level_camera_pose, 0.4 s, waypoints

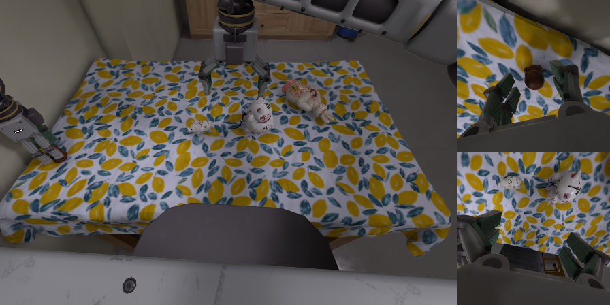R 14 326 410, 0 100 0, 100 0 -6, 112. L -547 518 376, 0 100 1, -59 0 80, 69. Camera 575, 0 82 57, 100 0 0
R503581352500600500600500494112 L363630344500600501441500580069

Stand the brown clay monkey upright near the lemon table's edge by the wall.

R503581353 L363638344500600501441499580070
